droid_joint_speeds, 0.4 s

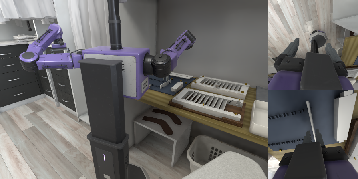R joints 116 21 39 78 -33 -71 72, 588 -176 77, 0 0 -100, -29 -96 0, 19. L joints 89 141 122 125 -5 -154 104, 147 536 290, 0 0 -100, 77 -64 0, 94. Torso joints 805. Base. Camera -672 -415 528, 84 37 -40, 39 -92 -2

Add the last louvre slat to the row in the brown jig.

[-0.12, -0.06, -0.05, -0.06, -0.07, 0.13, -0.01, 0.80, 0.00, 0.00, 0.00, 0.00, 0.00, 0.00, 0.00, 0.00, 0.000, 0.000, 0.000, 0.000]
